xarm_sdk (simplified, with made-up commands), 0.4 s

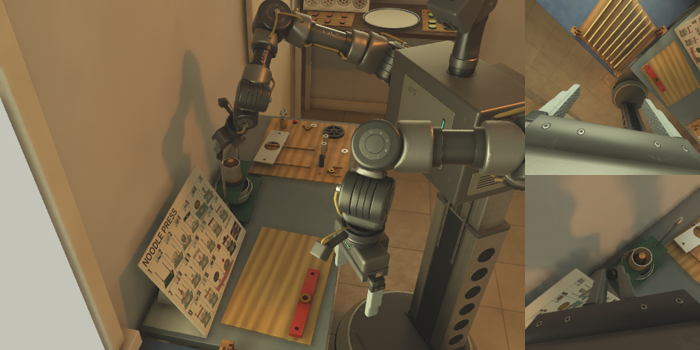R 593 -359 305, 30 -50 -81, -86 -52 0, 18. L 517 391 472, 0 0 -100, 0 -100 0, 110. Base. Camera 831 888 1168, -22 -76 -61, -95 31 -4
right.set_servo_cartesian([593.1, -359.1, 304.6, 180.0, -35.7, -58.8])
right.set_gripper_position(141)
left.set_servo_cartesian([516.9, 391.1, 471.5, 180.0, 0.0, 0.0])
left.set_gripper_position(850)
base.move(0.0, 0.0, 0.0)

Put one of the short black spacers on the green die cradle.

right.set_servo_cartesian([593.2, -359.5, 294.2, 180.0, -35.8, -58.8])
right.set_gripper_position(4)
